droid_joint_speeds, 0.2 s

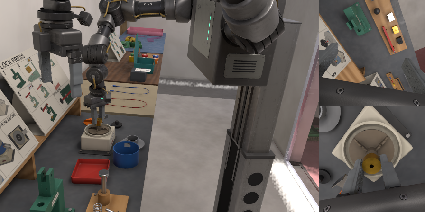R joints 87 19 -128 94 -51 -6 -150, 489 -191 123, 0 -1 -100, 72 70 0, 29. L joints 134 34 -137 100 -66 32 -173, 532 341 468, 0 0 -100, -64 77 0, 110. Torso joints 892. Base. Camera 410 965 685, -14 -91 -39, -99 13 7

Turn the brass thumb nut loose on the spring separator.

[0.00, 0.00, 0.00, 0.00, 0.00, 0.00, -0.02, 0.79, 0.00, 0.00, 0.00, 0.00, 0.00, 0.00, 0.00, 0.00, 0.000, 0.000, 0.000, 0.00]
